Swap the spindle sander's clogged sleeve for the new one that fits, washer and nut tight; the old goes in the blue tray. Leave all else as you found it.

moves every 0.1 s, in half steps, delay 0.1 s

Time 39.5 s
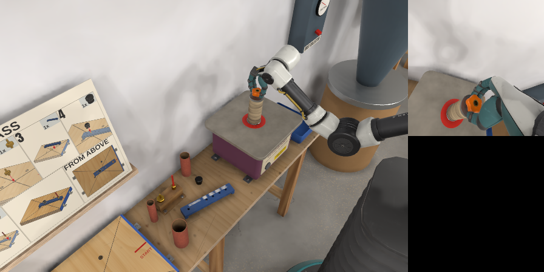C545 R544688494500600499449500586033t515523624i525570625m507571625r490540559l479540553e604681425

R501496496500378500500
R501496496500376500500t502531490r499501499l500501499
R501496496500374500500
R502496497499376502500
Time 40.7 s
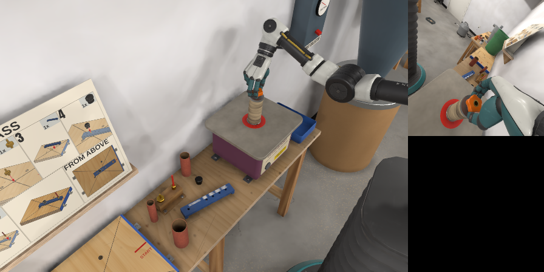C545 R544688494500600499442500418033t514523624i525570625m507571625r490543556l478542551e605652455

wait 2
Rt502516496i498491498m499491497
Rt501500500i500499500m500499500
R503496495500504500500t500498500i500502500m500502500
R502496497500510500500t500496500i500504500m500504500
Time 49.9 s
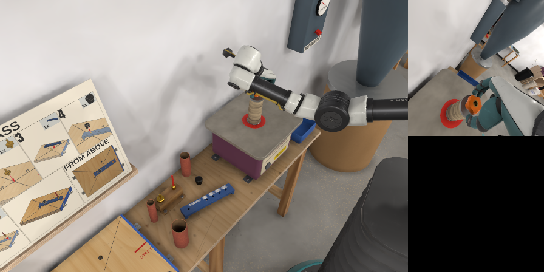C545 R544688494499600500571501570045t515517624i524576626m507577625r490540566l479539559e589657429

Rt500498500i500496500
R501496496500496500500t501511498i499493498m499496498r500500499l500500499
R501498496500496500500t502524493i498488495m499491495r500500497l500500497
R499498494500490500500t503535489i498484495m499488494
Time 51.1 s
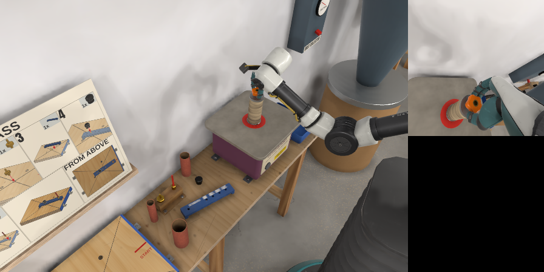C545 R544688494500600500478500597033t515522624i524571626m506570625r490540559l479540553e601679424

R501496496502376501500
R501496496502378501500
R501496496500376500500r499502499l500501499
R501496496500376500500
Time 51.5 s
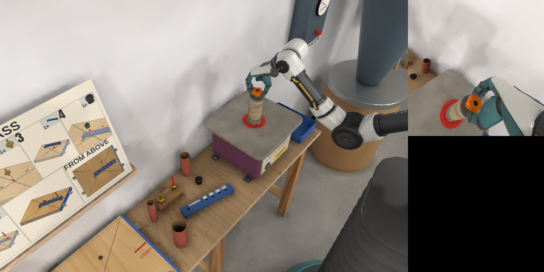C545 R544688494500600500413499550032t515523624i524570626m505570625r490541557l478541552e612683435

R501496496500378500500
R503496495498382499500
R503496495498390499500
R503496495499412502500
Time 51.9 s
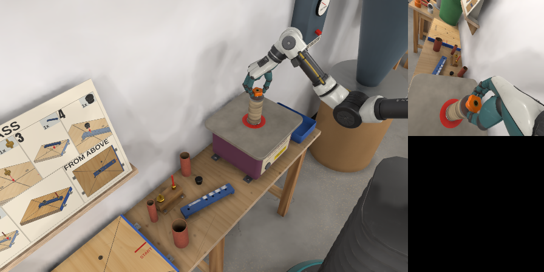C545 R544688494500600501405500470032t515522624i524570626m505570625r490543556l478542551e614672450

R503496495499430502500
R502496497500440500500
R502496497500448500500t502529491i498481494m501487495
R503496495500466500500t502531490i498480494m501485495
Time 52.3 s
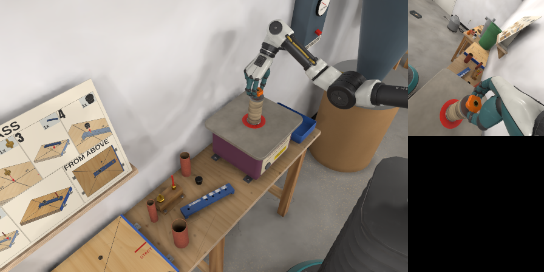C545 R544688494499600500433499426032t515522624i524570626m505569625r490543556l478542551e607656455

Rt501523494i498484496m501489497
Rt502524493
Rt503527492i497483495m499487495
Rt504529492i498482495m499486495
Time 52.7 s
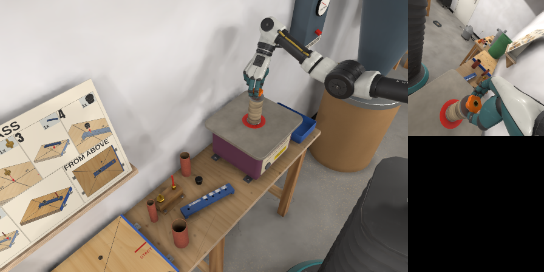C545 R544688494499600499445499416033t514522624i524570626m507570626r490543556l478542551e603648455

Rt502514497i499491498m500493498
R502496497500502500500t500499500i501500500m501500500
R503496495500504500500t500498500i500503500m501503500
R505496496500506500500t500496500i500505500m500505500
R502496497500522500500t501493500i499509500m500508500r500499502l500499502
R501496496500542500500t501495500i499506500m499507500r500499504
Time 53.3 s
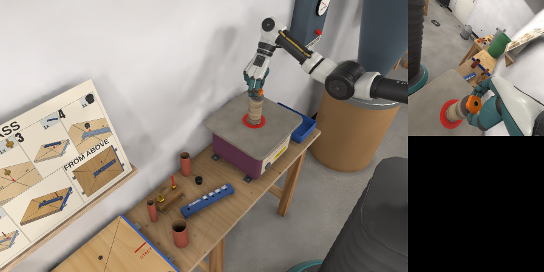C545 R544688494499600499443499418039t513519624i524573626m507573626r490543556l478542551e604650455

R501498496500558500500t501498500m500503499r501497505l501498506
R503496495500570500500t501501500i500500499r500499506l501499503
R502496497500586500500m500499500l501498504
R501498496500600500500r500501503l501499503
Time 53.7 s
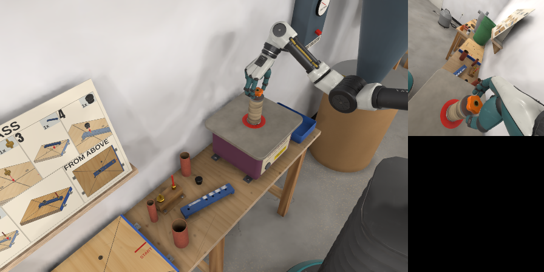C545 R544688494500600500418500442049t514515624i524578626m507579625r490540561l478540556e611664453

R499498494500606500500r500500502
R499496494500606500500i500499500r500500502l500500502
R499496494500608500500
R499496497500608500500r500500501
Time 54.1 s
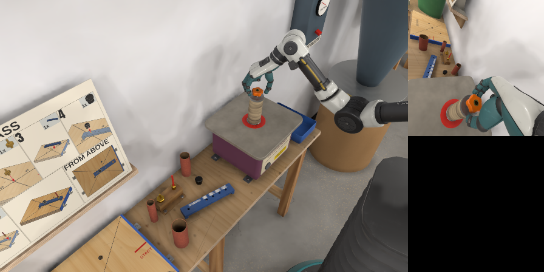C545 R544688494500600500400500507048t515516624i524578625m506578625r490540565l479539559e615679445

R499496497500608500500
R499496497498608499500
R501498496498608499500
R501498496501592498500
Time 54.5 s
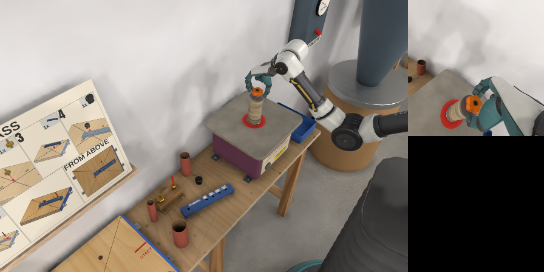C545 R544688494499600499431500572047t515516624i524577625m506578625r490540566l479539559e608683430

R501498496502554497500
R499496497502520497500
hold
hold
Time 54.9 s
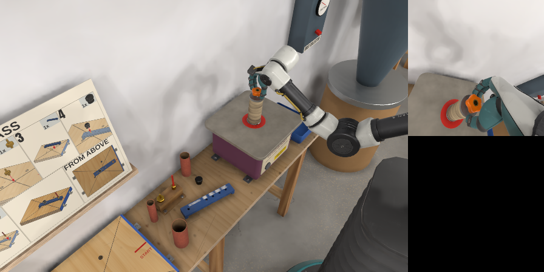C545 R544688493499600500467500594047t515516624i524577625m506578625r490540566l479539559e603681424

Rt500503500i500497500m500496500
R501496496500498500500t500512500i500489500m500488500
Ri500489500m500488500
R499498497500496500500t500511500i500495500m500488500
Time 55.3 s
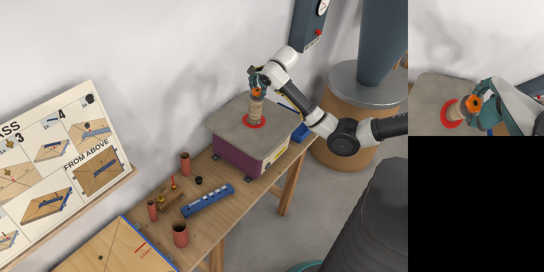C545 R544688494499600500466500594040t515519624i524574625m506574626r490540566l479539559e603681424

R501498496t501505499i499497499m500497498
R502498494498488499500t502518495i498492498m500492496r500500498l500500498
R501500496498452499500t503530490i498486496m499486493r500500497l501500497
R501498496500410500500t502531489i498483495m499484493
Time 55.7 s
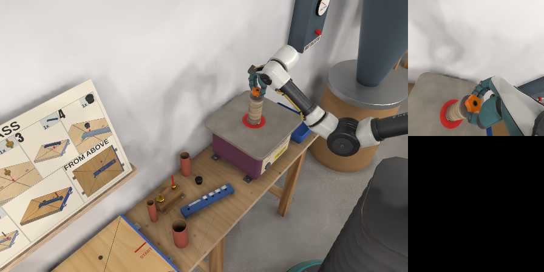C545 R544687494500600500463500593035t515522625i524573626m506571626r490540565l479539559e603681425

R501498496502386501500t502532489i498481495m499482493r500500497l501501497
R501496496502380501500r500500497
R501496496500378500500l500500498
R501496496500378500500m501483494r500500497l500500498
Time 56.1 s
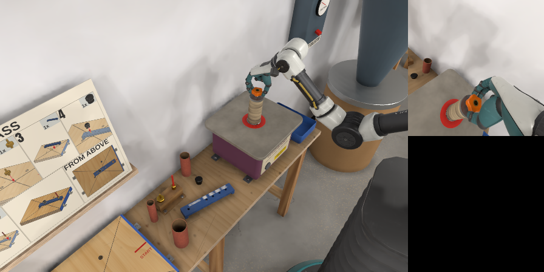C545 R544688494500600500413500549032t515524624i524572625m505571625r490540561l479540555e611682436

R501498496499378502500
R501498496499380502500r500501497l500501498
R501496496499394502500
R501496496499410502500
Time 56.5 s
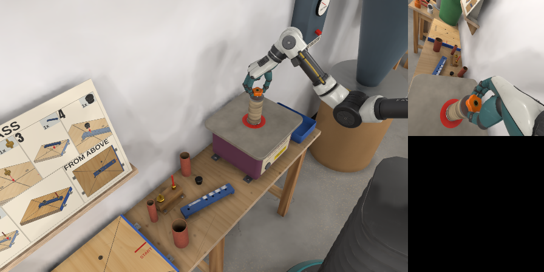C545 R544688494500600500405500470033t514524624i524571625m506571625r490540558l479540553e614672450

R502496497500422500500r500501499l500501499
R502496497500448500500
R503494495
R503490495t505532489r499501499
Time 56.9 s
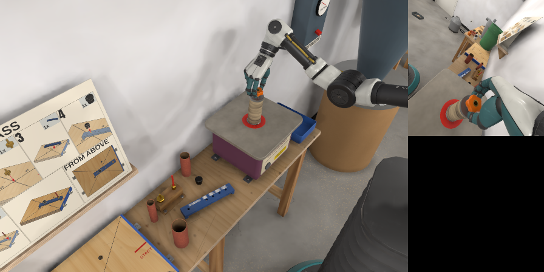C545 R544687494500600499433500426033t514523624i524571625m506571625r490542557l478541552e606656455

R503488495
hold
hold
R501494496
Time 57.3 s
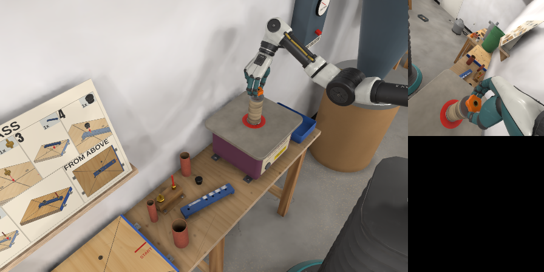C545 R544687494500600499434499425033t514523624i524571625m506571625r490542556l478542551e606655455

hold
hold
R501490496502510501500
R501484496500520500500
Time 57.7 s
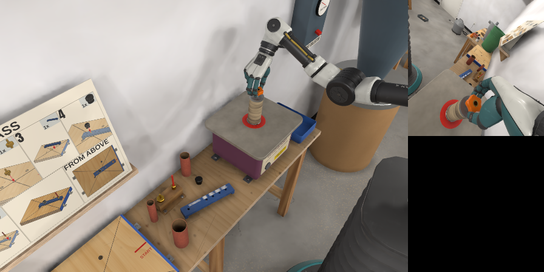C545 R544686494500600499434499425033t514523624i524571625m506571625r490542556l478542551e606655455

R503482495500532500500
R504480498500538500500
R513484502500540500500
R525486509500540500500
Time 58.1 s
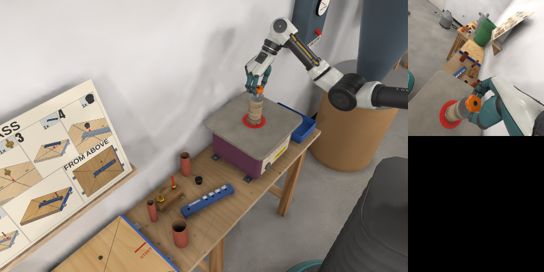C545 R544684494500600500421500439033t515523624i524571625m506570625r490542556l478542551e609661454

R543494519500540500500
R555500525500540500500
R562504527500542500500
R562508527500542500500
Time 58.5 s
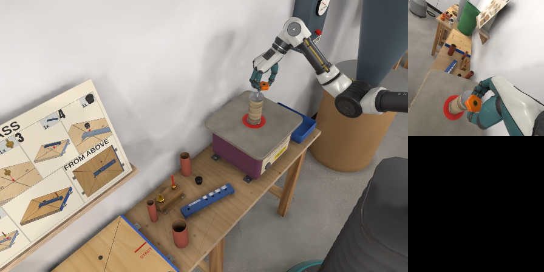C545 R551683497500600500407500462033t515523624i524571625m506570625r490542556l478542551e619670456

R557516523500540500500
R552530523500540500500
R541554518500538500500
R528578512500536500500
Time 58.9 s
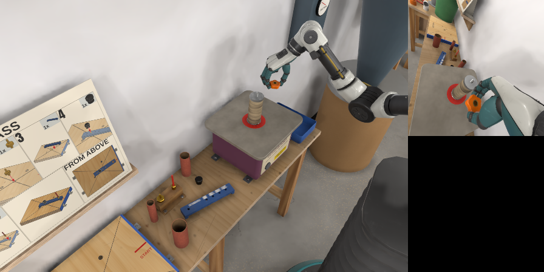C545 R562687503499600500401499490033t515523624i524571625m506570625r490542556l478542551e633678458

R514600504500534500500
R506608499500530500500
R501600496500524500500
R501584496500520500500t504531489i497483496m500484495r500501499
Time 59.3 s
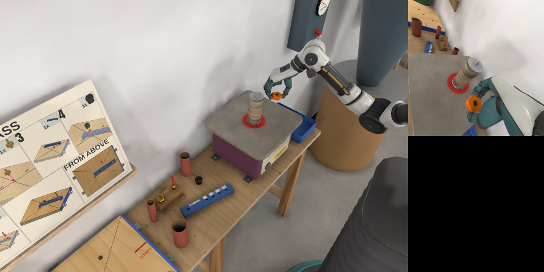C545 R566705505499600499401500513033t515523624i524571625m506570625r490542556l478542551e642687452

R499560497500514500500
R499538497
R499522497503502499500
R502518497
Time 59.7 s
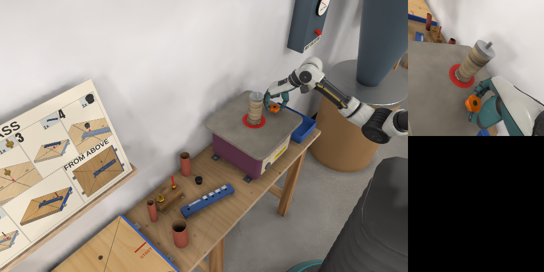C545 R566719505499600499403500523033t515523624i524572626m507570626r490543556l478542551e643692446

hold
R501502496
hold
hold
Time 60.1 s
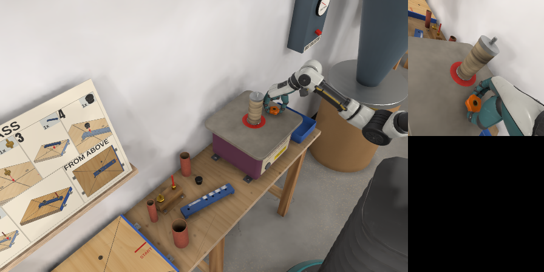C545 R566721505500600500403500523033t515523624i524572626m507570626r490543556l478542551e643692445

Rt502516496i499491498m500492497
Rt500501500i500499500m500499500
Rt500498500i500502500m500502500
Rt500496500i500504500m500504500
Rt500490500i500510500m500510500r500499502l500499502
Rt500483499i500516499m500517499r500497503l500499504
Rt500488500i500511500m500516499r500499505l500499503
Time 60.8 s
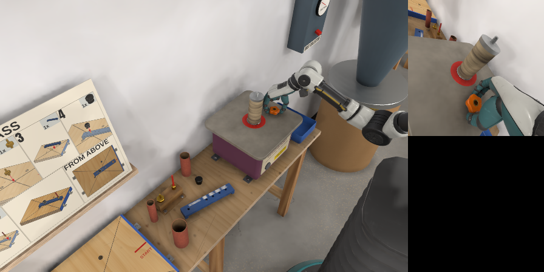C545 R566722505500600500403500523043t515518624i524577626m507575626r490543556l478541552e643692445

R499496497t500494500i500505500m500511499r500499503l501499505
Rm500501500r500501504
Rm500497500r500499505l501499504
Rr500499505
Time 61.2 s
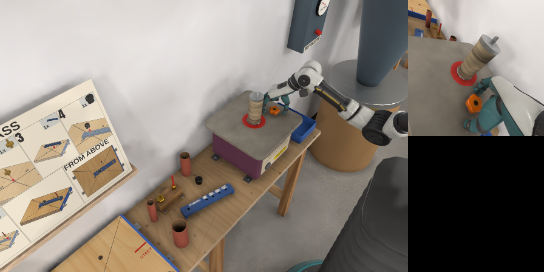C545 R566722505500600500403500523068t515506624i524587626m507591625r490541561l478540557e643692445

Rr500499503
R501482498
R501456498
R501428498500498500500
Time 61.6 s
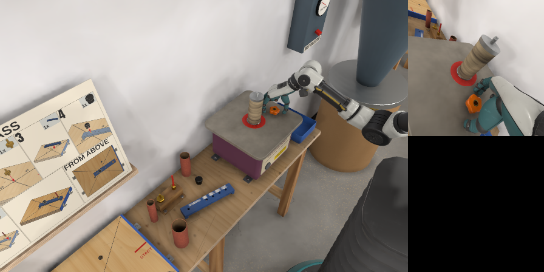C545 R566721505500600500403500523066t515506624i524587626m507587625r490540566l479539559e643692445

R501406496
R501392498500496500500
R502388497
R494390494500496500500
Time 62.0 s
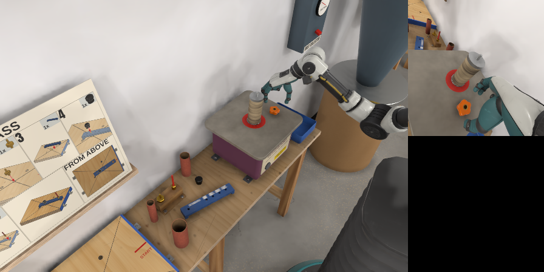C545 R566705505500600500402500522066t515506624i524587626m507587625r490540566l479539559e642688450

R482394488500496500500
R458414477500494500500
R432444462500494500500
R416472453500494500500
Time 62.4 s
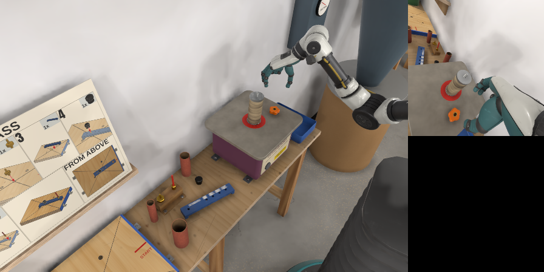C545 R563685503499600500402499519066t515506624i524587626m507587625r490540566l479539559e633681454

R411488450500496500500
R428508459500496500500
R457532474
R483546489
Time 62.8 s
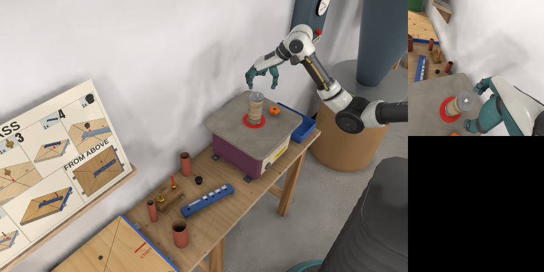C545 R546683495500600499401500515066t515506624i524587626m507587625r490540566l479539559e616678446

R496546495
R499530497
R501516496
hold
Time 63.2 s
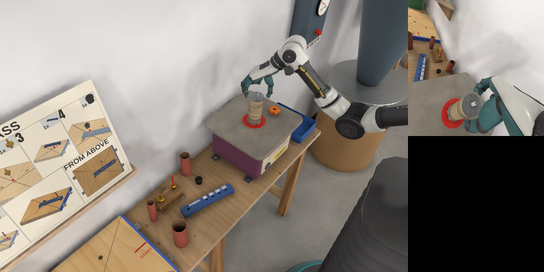C545 R544692494500600499401500515066t515506624i524587626m507587625r490540566l479539559e616681442

hold
hold
Rt500505500i500496500m500495500
R501496498
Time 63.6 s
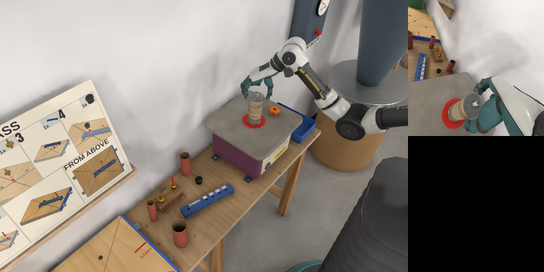C545 R544692493499600500401499515066t515506624i524587626m507587625r490540566l479539559e616682442

Ri500496500m500495500
Rt500504500i500496500m500495500
Rt500504500i500495500m500495500
Rt500504500i500495500m500495500
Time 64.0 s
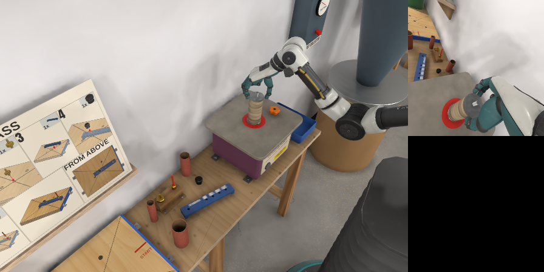C545 R544692494499600500401499515054t515512624i524582626m506580625r490540566l479539559e616682442

Rt500504500i500495500m500495500
Rt500499500i500495500m500501500
Rt500503500i500498500m500499500
Rt500510499i499496499m500495499r500500498l500500499
Rt501518497i499493498m500492498r500500497l501500497
Rt501518497i499491498m500492498
R501492496t502518497i499490499m500490498r500500497l501501497
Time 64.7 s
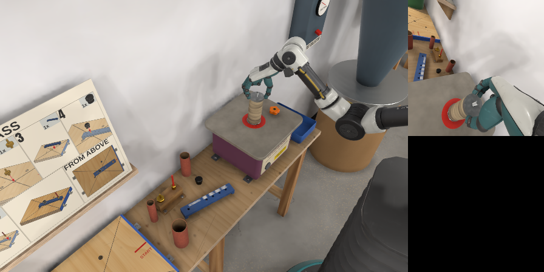C545 R544692494499600500401499515048t515514624i524578625m506578625r490540564l479539558e616682442

R499480497r500500497l501500498
R499464497l500500498
R501454498r500500497l500500498
R503456502
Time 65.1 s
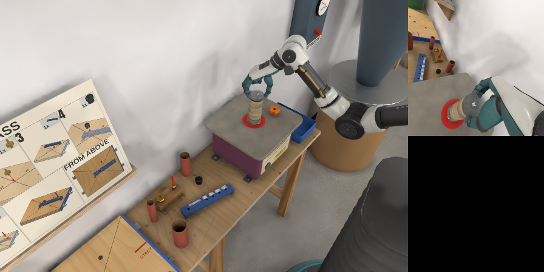C545 R544690494499600500401499515047t515515624i524577626m507577625r490540561l479539555e615680443

R506468523500502500500t501518497r500501497l500501498
R508482549500504500500
R512492575500508500500
R514500591500510500500r500501499l500501499
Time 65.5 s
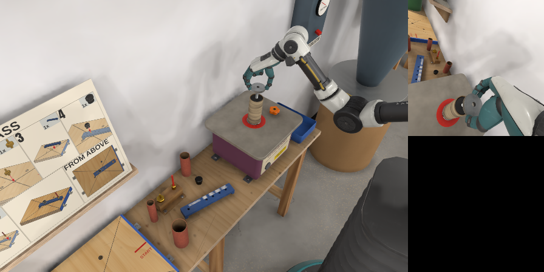C545 R545684498499600500401499516047t516515624i524577626m507577625r490541558l479540553e615676447

R514520594500510500500
R513544581500508500500
R509574552t500518497r499501499l500501499
R504594522
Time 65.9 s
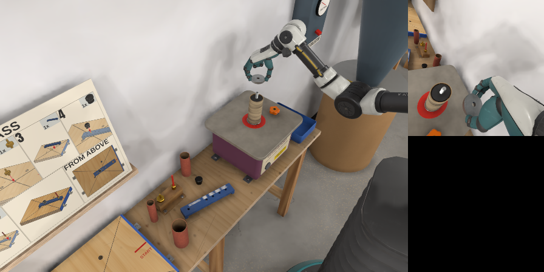C545 R547688516500600499402500522047t516515624i524577626m507577625r490541557l478541552e616668455

R502606501
R499604494
R499590494
R499570497
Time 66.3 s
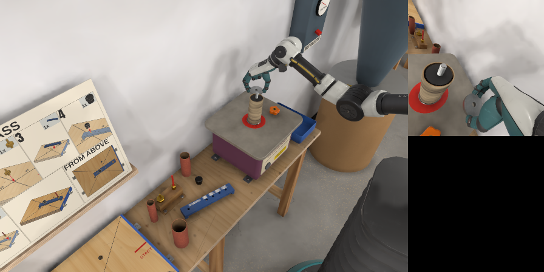C545 R548708519500600499403500523047t515515624i524577626m507577625r490542556l478542551e619672454

R502548497
R501530496
R501520496
R499514497502502501500
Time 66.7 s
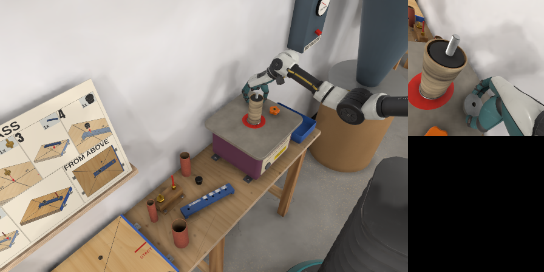C545 R548720519500600499403500523047t515515624i524577626m507577625r490542556l478542551e619674452

R501508496
hold
hold
Rt501509499i500495499m500495499
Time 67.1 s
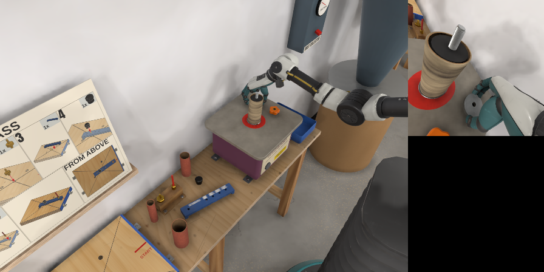C545 R548722519499600500403499524047t514515624i524577626m507577625r490542556l478542551e619674452

Rt501500500i500500501m500499500
Rt500498500i500502500m500502500
Rt500496500i500504500m500504500
Rt500492500i500511499m500510500r500499502l500499501
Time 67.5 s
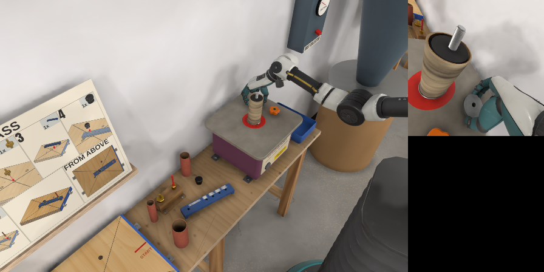C545 R547722519499600500403499524051t515512624i524578626m507578625r490542556l478542551e619674452

Rt500492500m500511500r501497503l501498505
Rt501492500i499506500m500509500r500499506l500499503
Rt501495500i500501500m500506500l501498505
Ri500499500r500499503l501499504
